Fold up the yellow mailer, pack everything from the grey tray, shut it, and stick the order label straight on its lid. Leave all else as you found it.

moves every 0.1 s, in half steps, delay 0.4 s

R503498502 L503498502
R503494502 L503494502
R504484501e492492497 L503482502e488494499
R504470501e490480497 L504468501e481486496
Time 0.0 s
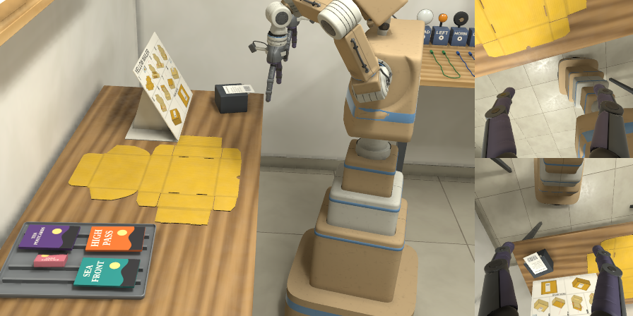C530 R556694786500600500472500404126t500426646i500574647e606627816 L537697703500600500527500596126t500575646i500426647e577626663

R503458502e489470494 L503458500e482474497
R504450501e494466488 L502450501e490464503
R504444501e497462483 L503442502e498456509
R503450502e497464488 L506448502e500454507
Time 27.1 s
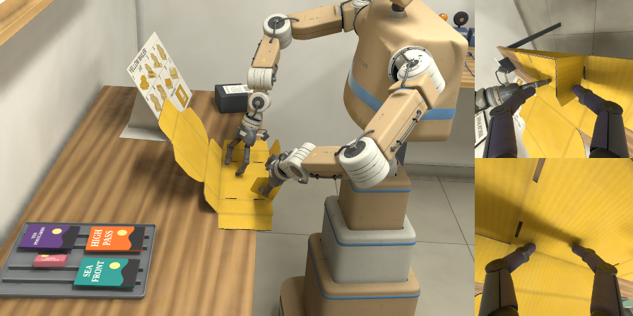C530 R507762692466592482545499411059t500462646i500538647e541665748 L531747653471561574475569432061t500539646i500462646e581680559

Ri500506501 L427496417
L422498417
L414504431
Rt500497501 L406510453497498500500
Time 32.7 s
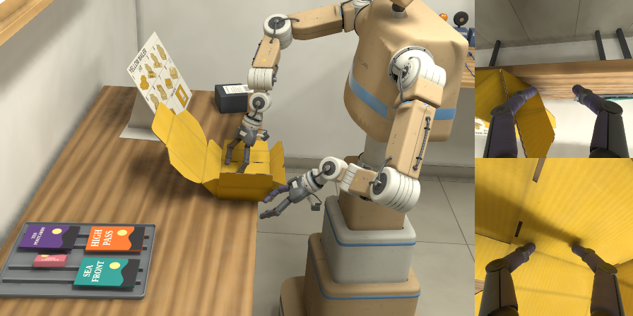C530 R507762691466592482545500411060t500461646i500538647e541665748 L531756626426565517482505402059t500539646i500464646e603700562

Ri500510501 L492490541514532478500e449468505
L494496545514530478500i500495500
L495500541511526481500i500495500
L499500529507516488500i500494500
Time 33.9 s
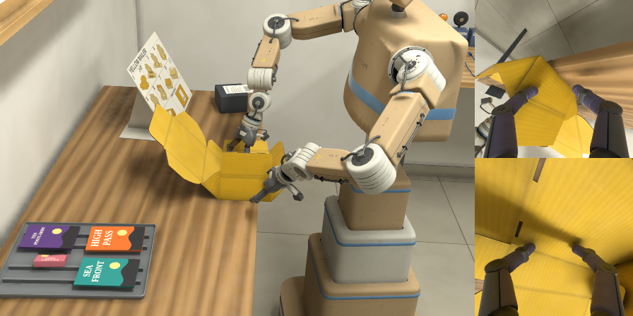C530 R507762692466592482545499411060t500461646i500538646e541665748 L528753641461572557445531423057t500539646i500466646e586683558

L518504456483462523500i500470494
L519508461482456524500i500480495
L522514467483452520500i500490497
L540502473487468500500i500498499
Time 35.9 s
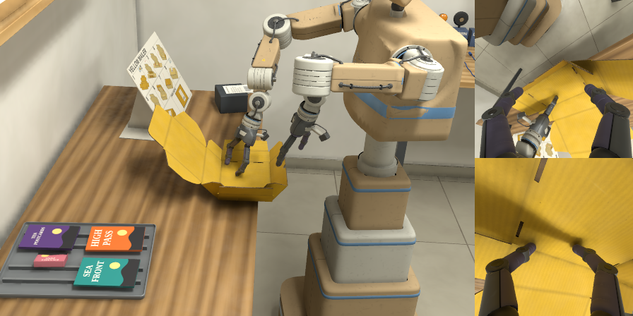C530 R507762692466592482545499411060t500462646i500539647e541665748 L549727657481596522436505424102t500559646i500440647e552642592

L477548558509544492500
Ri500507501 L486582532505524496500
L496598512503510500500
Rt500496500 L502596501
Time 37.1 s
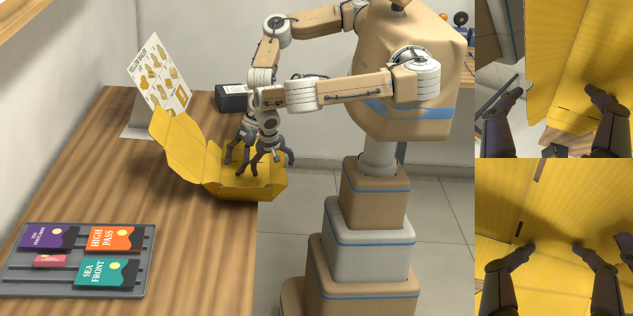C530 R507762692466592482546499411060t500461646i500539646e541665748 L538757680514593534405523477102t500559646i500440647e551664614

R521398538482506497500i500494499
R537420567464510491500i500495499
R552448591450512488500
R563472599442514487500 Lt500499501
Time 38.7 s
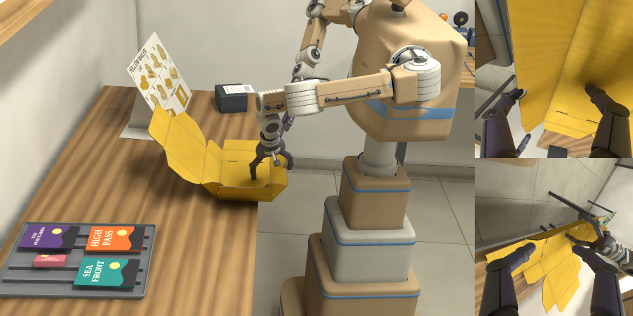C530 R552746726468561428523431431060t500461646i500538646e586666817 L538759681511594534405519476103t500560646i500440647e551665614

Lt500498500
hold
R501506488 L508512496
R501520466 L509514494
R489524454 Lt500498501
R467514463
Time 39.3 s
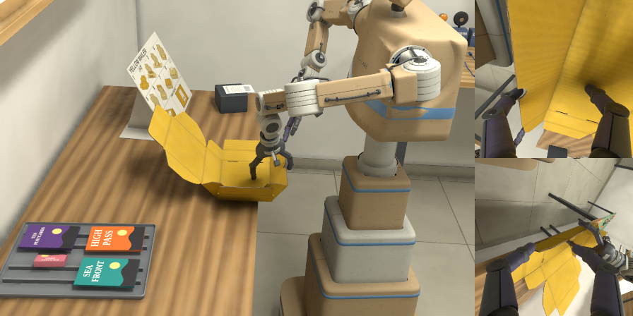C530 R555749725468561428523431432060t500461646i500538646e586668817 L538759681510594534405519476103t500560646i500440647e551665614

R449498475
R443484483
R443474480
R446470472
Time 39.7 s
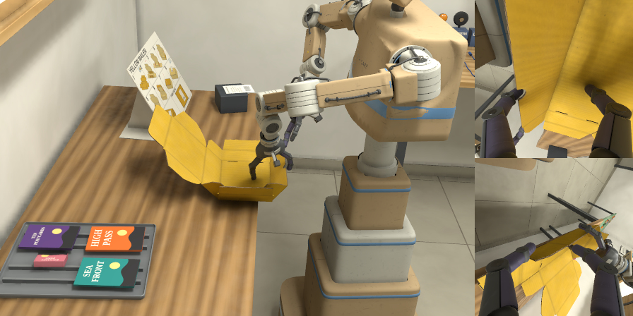C530 R554752720469561427523431432060t500461646i500538646e582673813 L538759680510594534405519476102t500559646i500440647e551665614

R455470460 Lt500498502
R466476448t500500499e455496467
R481484441
R495490439 Lt500499501
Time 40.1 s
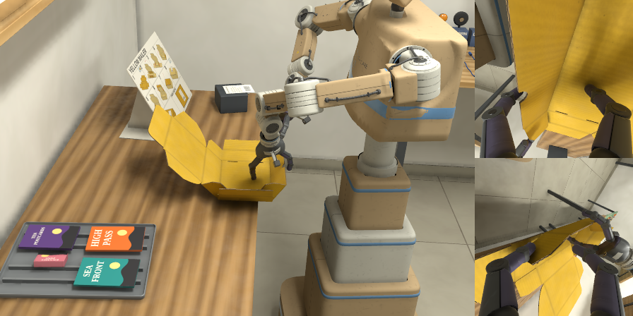C530 R540750715468561427523431432060t500461646i500538646e573673808 L538759680510594534405519477102t500559646i500440647e551665614

R494494461t500501500
R474498505500500500500t500502500
R452500544
R434502568
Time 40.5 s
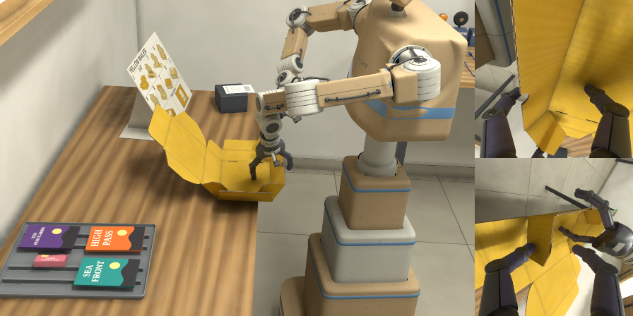C530 R534746705468561428523431432061t500460646i500538646e566673803 L538759680510594534405519476102t500559646i500440647e551665614

R426500580 Lt500500501
R425500584
R422500579e493478502
R414504569
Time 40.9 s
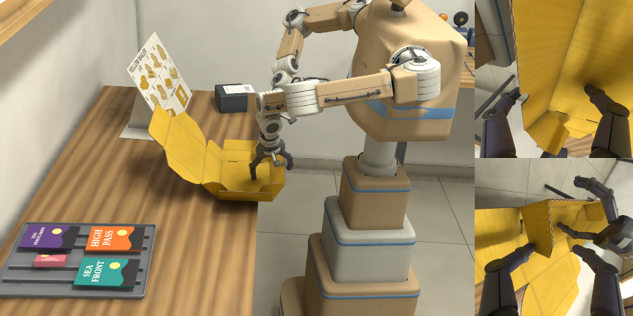C530 R528746705468561428523431432060t500461646i500538646e565672801 L538759680510594534405519477102t500559646i500440647e551665614

R405514544
R398526510 Lt500499500
R416530475 Lt500499500
R452528447 Lt500500499
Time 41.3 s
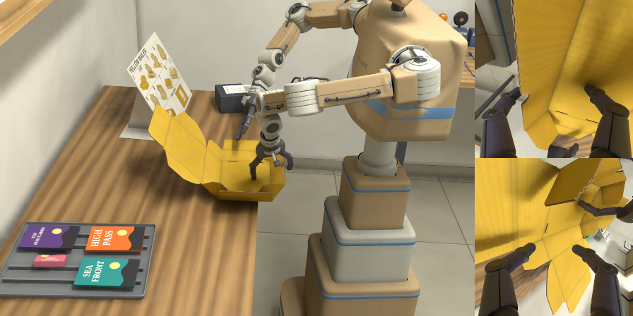C530 R509747725469561427523430432060t500462646i500538646e564667803 L538759680510594534405518476102t500559647i500440647e551665613

R494518444 L511514496t500501500
R534502461
R557482477
R557468483 Lt500501501
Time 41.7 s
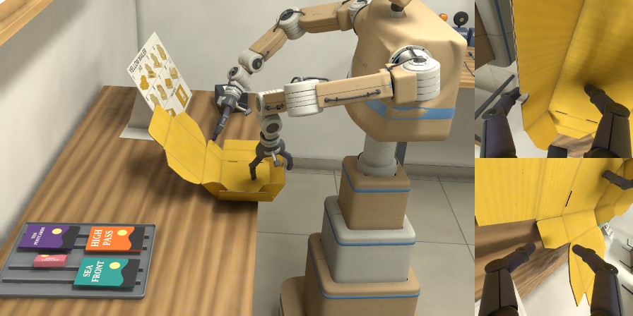C530 R491752727469561427523430432060t500462646i500538646e557672792 L538759680510594534405519476102t500559646i500440647e551665613

R551464475
R545466463e502482511 Lt500500502
R536470452t500500501e492486497
R527474443
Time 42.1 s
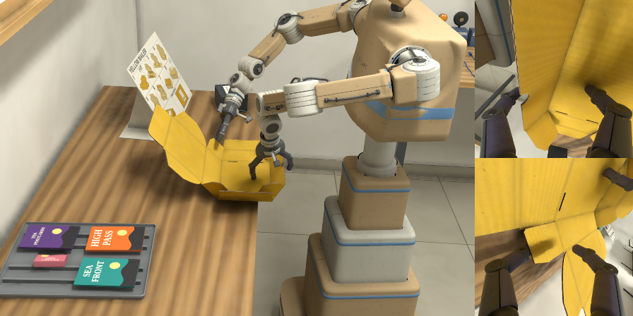C530 R495753719468561428523431431060t500462646i500538646e557674792 L538759680510594534405519477102t500559645i500440647e551665614

R515484439
R504492441
R500496453
R499498474
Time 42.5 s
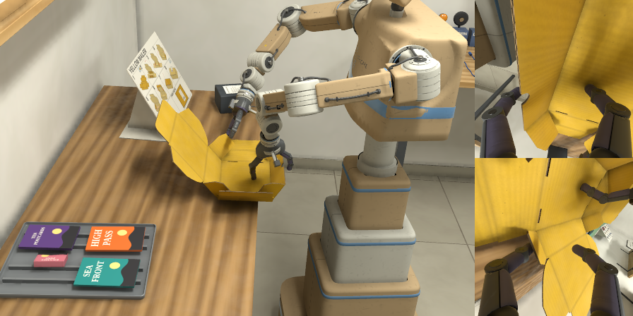C530 R504746711468561428523431431061t500461646i500538646e558669796 L538759680510594534405519476102t500559646i500440647e551665614

Rt500502499
hold
Lt500501500
hold
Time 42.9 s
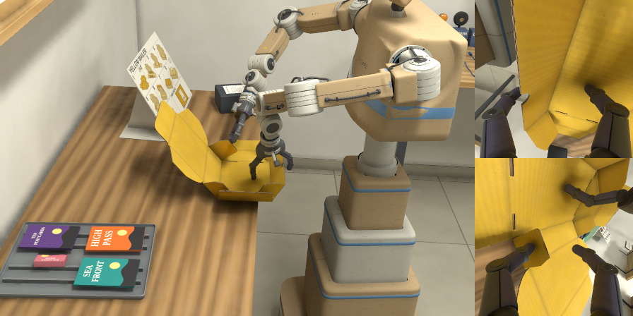C530 R506744700469561428523431431061t500460647i500538646e555671790 L538759680510594534405518476102t500559646i500440647e551665614

R510498510t500501500
R528502533
R547506557 L510514493
R557506577
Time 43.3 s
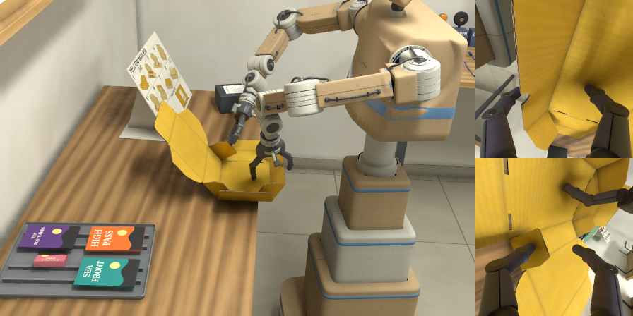C530 R506744699469561428523431432060t500461646i500538646e554671790 L538759680510594534405518476102t500559646i500440647e551665614

R553504594e556480566
R530498604t500499500
R520498601508504506500
R527512582526514519500
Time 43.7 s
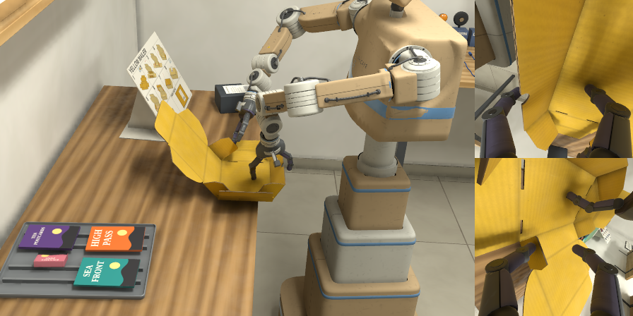C530 R511745706468561428523431431060t500462646i500538646e559671796 L538759680510594534405519477102t500559646i500440647e551665614

R538524556539520529500
R543530537545524533500
R544530528545526533500
R546526519540526530500
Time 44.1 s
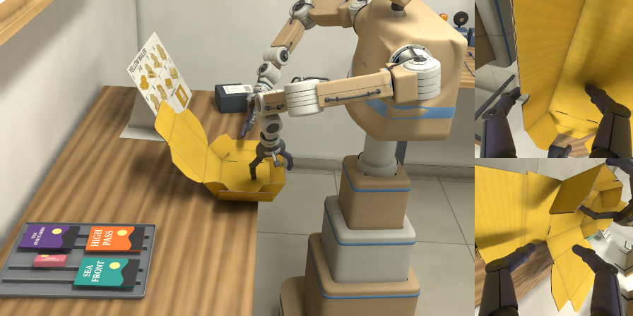C530 R518746728466562429523433430060t500462646i500538646e572666809 L538759680510594534405519477103t500560646i500440647e551665613

R547524514537524527500
R550522507532522521500e530616453 Lt500500501
R551518498524520515500e546624442
R553516489516518512500e563622432
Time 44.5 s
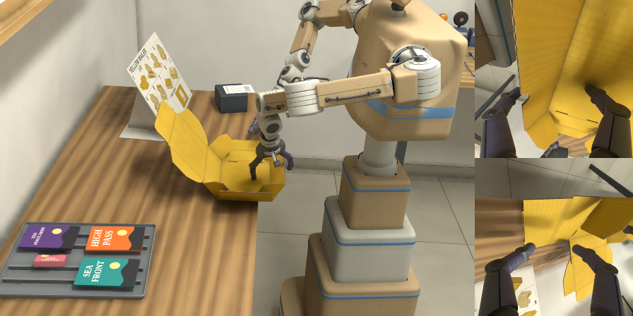C530 R526752738442569457522463410060t500461646i500538646e579670813 L538759680510593534405519477103t500560646i500440647e551665613

R552514484516516512500e602614429
R550518487516518512500e642602426
R539540491514518511500e627574430
R522564487511514508500e582548433
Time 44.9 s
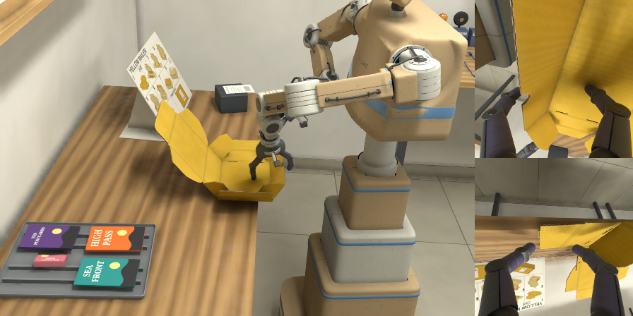C530 R537757740427567484510487401060t500461646i500538646e588697802 L538759680510594534404519477103t500560646i500440647e551665613

R499566477506508505500e546532444
R479552475e515522459
R466526475
R461498476
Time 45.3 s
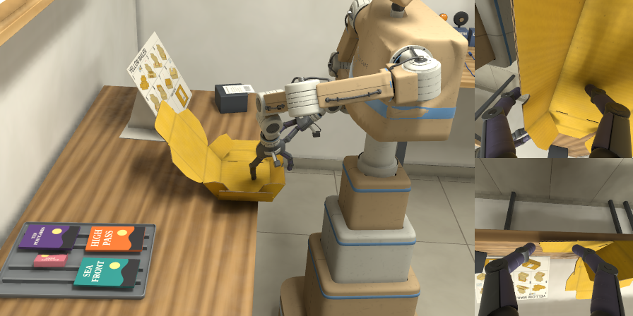C530 R545762739423563497502497400060t500461646i500538646e608710791 L538759680510593534404519477103t500560646i500440647e551665613

R475466484
R491440488500498500500e512500497
R497430490498492499500e529498504 Lt500500501
R493432485495486496500e517492517
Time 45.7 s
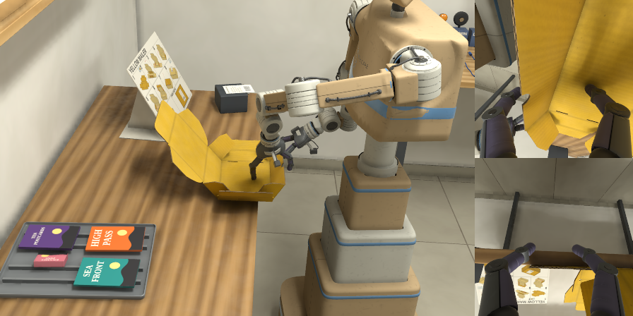C530 R540773734421561502498500400060t500461646i500538646e612716780 L538759680510594534404519477103t500560646i500440647e551665614

R487446483492478494500 Lt500499501
R481460481489470492500
R480470480487466490500
R481476479486466489500 Lt500497501
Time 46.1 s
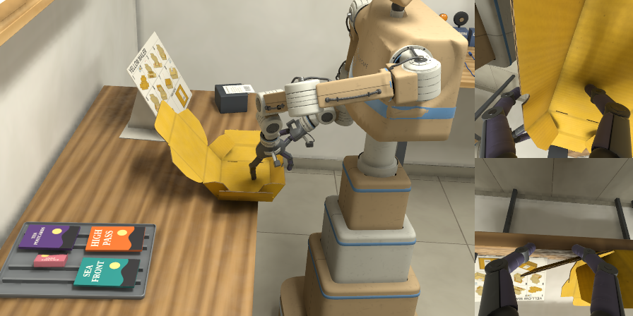C530 R538764731422562499501500400060t500461646i500538646e614716780 L538759680510594534404519477103t500560646i500440647e551665614

R481480476485466487500 Lt500496501
R485486474487468483500i500503501
R486490472489470482500 Lt500496501
R486494472489476482500 Lt500496501
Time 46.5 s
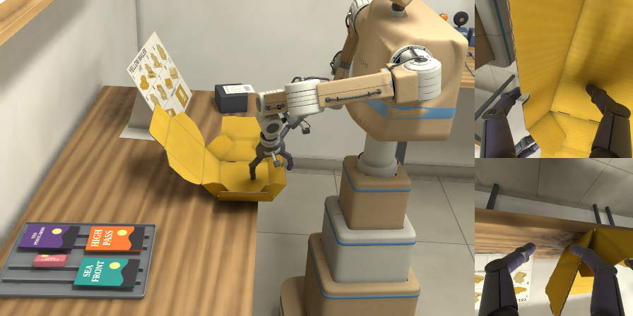C530 R535755727428566480521493402059t500461646i500536646e607708794 L538759680510594534404518477104t500562646i500440647e551665614

R493498482492486487500
Ri500502500 Lt500495501
R502500497i500503500
hold
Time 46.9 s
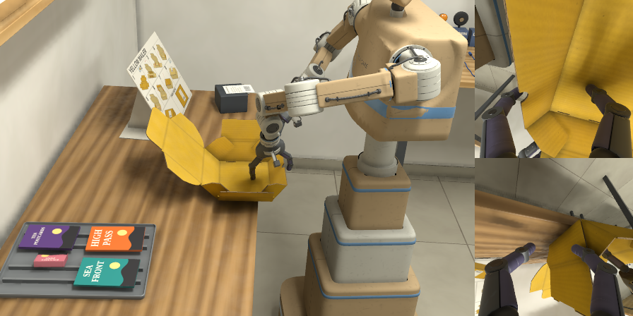C530 R531752721441569458542482411060t500461646i500537647e593694805 L538759680510594534404518477104t500561646i500440647e551665613

R500500497500498500500t500495500i500509499 L514514495501498488500
R478498499502490501500t500483500i500524498 L511514498501490488500t500494501
R457496501504482501500t500476500i500536497 L510514503500478490500t500494502
R444494501506478502500i500536496 L510514507502470491500
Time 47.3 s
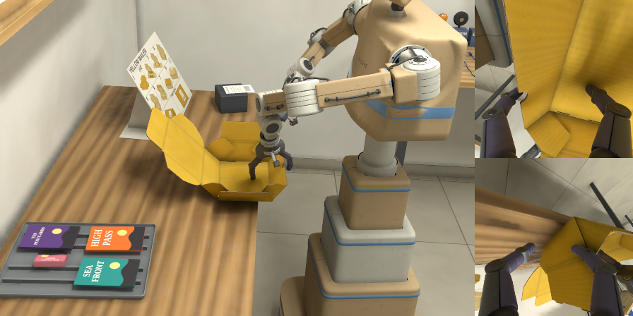C530 R530752719448571452546477414059t500461646i500537647e589692805 L538759680510594534404518477104t500561646i500440647e551665613

R440494500505476504500i500529494 L508514509503468490500t500493502
R440494498502474507500i500520494 L507514510503466490500
R442494497503476510500 L504514511503464490500
R444492496501478516500i500505498 L504514511503464490500
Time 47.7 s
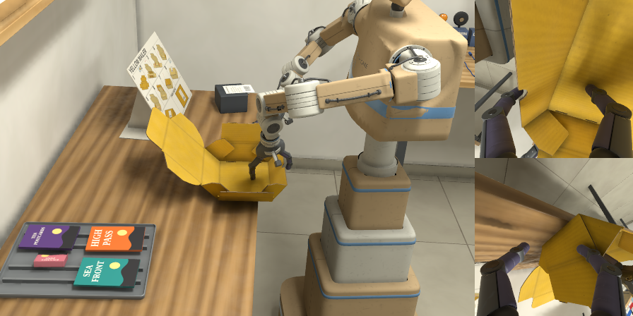C530 R526752720451571450553478418089t500446646i500552647e585690805 L537759681507593535406518470104t500561645i500440647e551666613

R446492495497478520500i500498501 L503514512503464490500
R448494494496478519500i500494502 L500514513503464490500t500492502i500503501
R446494495496478519500i500490504 L499514512504462491500i500504501
R450494493495478516500i500487505 L496514512504462491500t500491501i500505501
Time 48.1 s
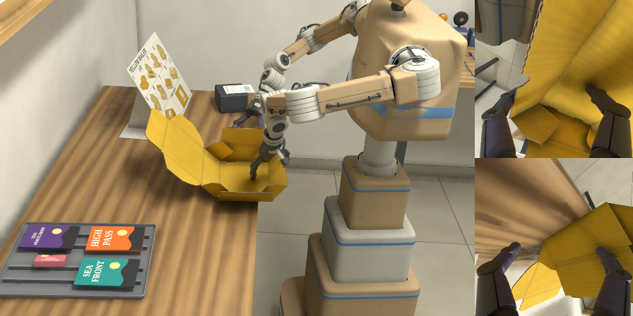C530 R513751720458570443569483429126t500437646i500579642e577688802 L536759685498593536416518448105t500561646i500440646e552669612

R460494490496476512500i500487504 L496514512506464489500t500494501
R464494488496472509500i500488503 L497514510507466490500t500493501i500509502
R463492485494472508500i500490502 L500514507506472492500t500490502i500513502
R465492487495472506500i500492502 L502514504t500491502i500511502
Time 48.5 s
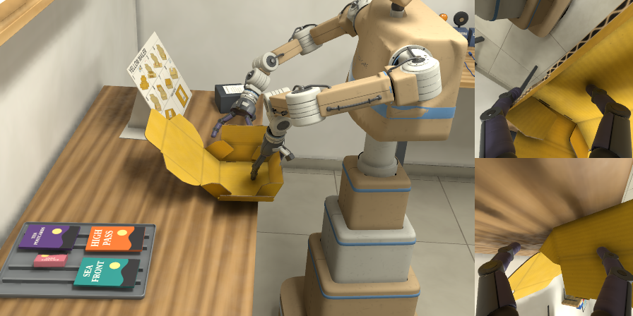C530 R502750719460563433582492444124t500436646i500577642e572688798 L534759688489593535432518429107t500561646i500438646e553672614

R466494485495472506500 L504514501506492492500t500493501i500508501
R468494486495474506500 Lt500494501i500504501
R474488488496478505500i500499501 Lt500496501i500502500
R494474491499484504500 Li500501500
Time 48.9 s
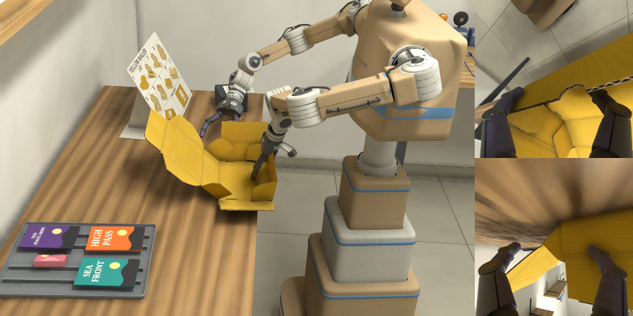C530 R493749717473556422594497465109t500437646i500562647e559684787 L532759690482593531449518416102t500561646i500443647e554674618

R520464493500490503500i500501500 Lt500497501i500501500
R538462496500494500500i500502499 Lt500498501i500501500
R542460497500494500500i500503499 Li500500501
R545468496i500504499
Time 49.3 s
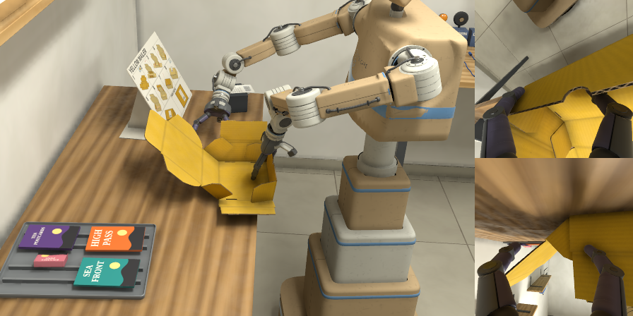C530 R488748715485553416598499482106t500437646i500559648e550680772 L532759690482593531450519416102t500561645i500443647e554674618

R548478496
R548486498500500500500i500503499
R550488500500500503500i500503499 Lt500495501i500504500
R548488498t500501501 Lt500493502i500507501
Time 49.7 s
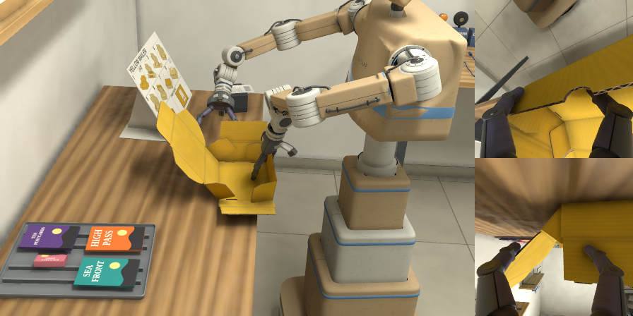C530 R493740714489553416599500488107t500436646i500560647e553678781 L532759690482593531450518415103t500562645i500442647e554674619

R542488497499502502500 Lt500492502i500508501
R528492489499508502500 Lt500493502i500507501
R514498478500516503500 Lt500494502i500505501
R507500470500522503500t500503500i500501500 Li500505500
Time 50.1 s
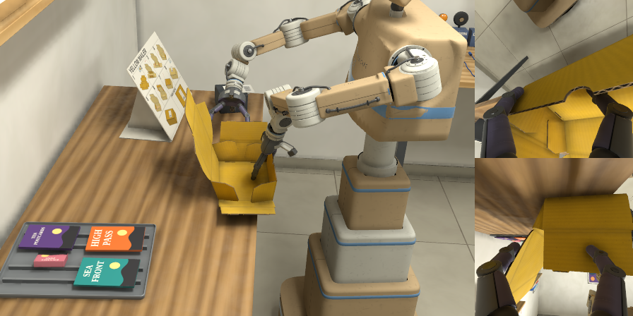C530 R504737714488553416599502487111t500436646i500563646e563680795 L532759690482593531450518415104t500562645i500441647e554674619

R504502468500524503500 Li500504500
R504512468500522503500 Lt500494501
R504524468502520504500i500499501 Lt500495501i500502500
R504532468503520502500t500504501i500498501 Lt500496501
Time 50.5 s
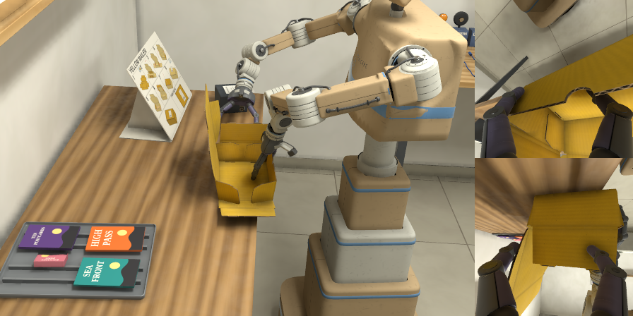C530 R509736712483553417598503481112t500435646i500564646e567682798 L532759690482593531450518415103t500562645i500442647e554674619

R504534471506520499500i500497501 Li500501500
R504532481507518490500t500502501i500497501
R504530491506518482500t500505501i500492502 Lt500497501
R507522500507520480500t500508501i500487502 Li500501500
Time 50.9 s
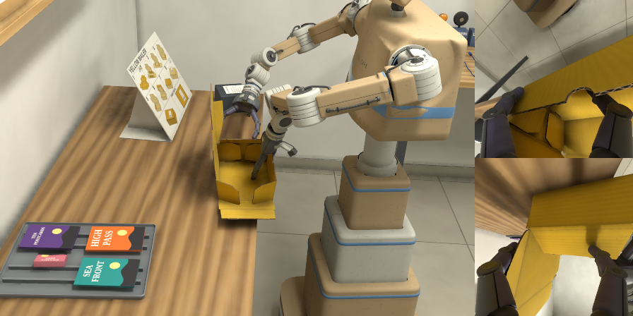C530 R509739707468554422594505466114t500436646i500566646e571688798 L532759690482593531450518415103t500562645i500442647e554674619

R512514504510524483500i500486502
R515508506513526485500t500497499i500502499
R517506507515526486500i500507498
R517504507516524489500t500494499i500509498
